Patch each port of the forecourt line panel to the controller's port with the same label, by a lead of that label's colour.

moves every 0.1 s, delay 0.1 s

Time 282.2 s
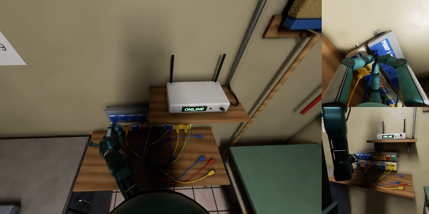C547 R433654357491509599586450512017t500482652i514508652m486508652e491650249

Rt500499500i501501500
Rt500502500
R500501500
R500501499t500501500
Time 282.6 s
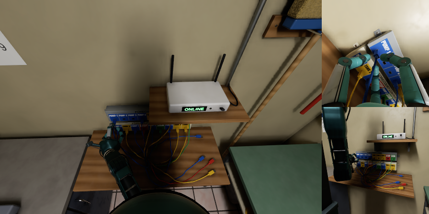C547 R433654358491509599586450512027t500478653i519511652m481511653e491650249

R500501499500501500500
R500500500500502500500
R501500501500503500500
R501500501500503500500t500503500i498499500m503498500
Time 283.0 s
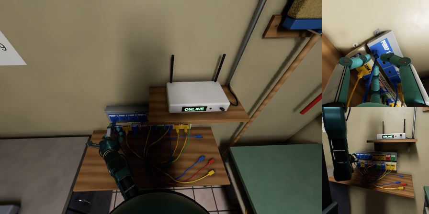C547 R433653357493509599586450511027t500479653i519511652m481511653e491650249

R501501501500503500500t500505500i496498500m505497500
R500500501500503500500t500505500i496498500
Rt500505500i496497500m505497500
R500501500t500505500i496497500m505497500
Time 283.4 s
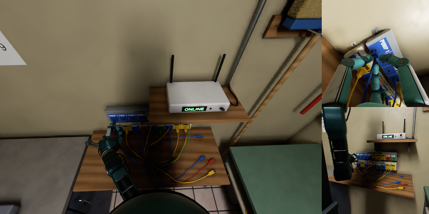C547 R433653358497509600587450507018t500484653i516509653m486508653e490649249

Rt500505500i496497500m505497500
Rt500505500i495497500m505497500
Rt500506500i495497500m505497500
Rt500506500i495497500m505497500
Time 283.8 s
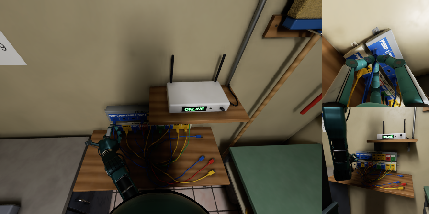C547 R433653358497509600586450507005t500490653i511506653m491505653e490649250

Rt500506499i495497499m506497499
Rt500502499i494497499m507496499
Ri493496499m504498498
Rt500504498i496498498m505497498
Rt500512494i488493492m514492491
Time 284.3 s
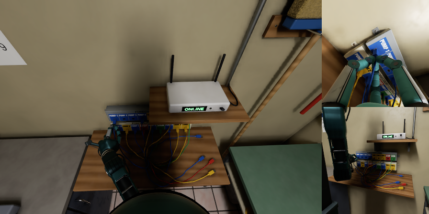C547 R434653358497509600586450507002t500490654i508505655m492504655e490650250

Rt500519490i479488485m523487484
Rt500524486i473484479m529483477
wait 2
R499501503
R497501504
R497500507
R498500510
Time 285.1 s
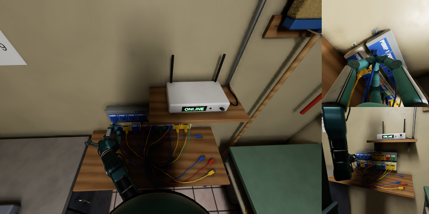C547 R433653358497509600586450507001t500491653i508505654m493504655e490649250

R499500514t500522487i475485481m527484479
R500501517t500518491i480488486m522487485
R500501518t500513493i485491490m517490489
R500501517t500509496i490494494m512493493
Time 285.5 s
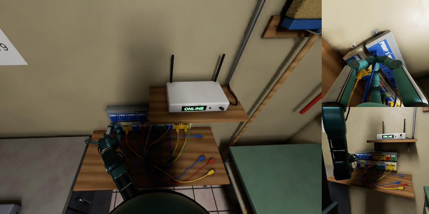C547 R432653361497509600586450507001t500492653i508505654m493504655e488649253

R500500517
hold
hold
R501500516501501501500
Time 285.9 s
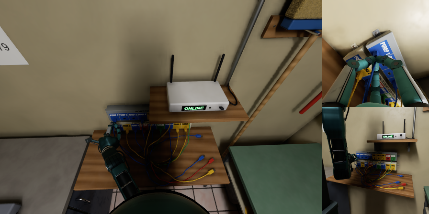C546 R432653362497509600586450508002t500491653i508505654m492504654e488649255

hold
hold
R501500509
R502500503i490494495m511493494
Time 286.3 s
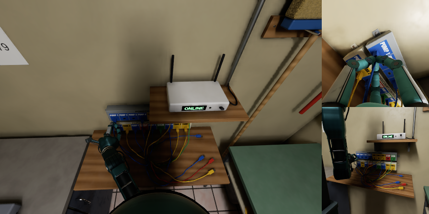C546 R433653362497509600587451507002t500491653i508505654m492504654e488649255

R501501501t500504497i495497496m506496495
R502500500t500495499i503502498m496502498
R502500498t500488499i509505499m490506498
R502500496t500487500i511506500m488507499
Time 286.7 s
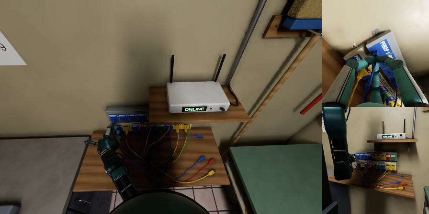C547 R433653359497509600587451507003t500490652i509505653m492505653e489649250

R500501491i508505500m491505500
R500501489t500499500i502501500m498501500
R501499490499500500500t500498500i503502500m497502500
R505494494
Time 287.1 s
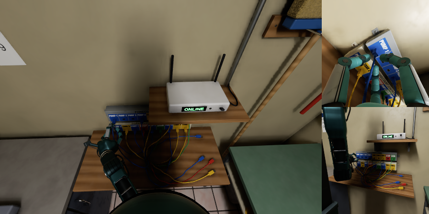C547 R433653356497508600587451506026t500478652i518510652m482511652e490650249

R517486494496500501500
R531480493493501503500
R543479492492502504500
R549482491492502505500
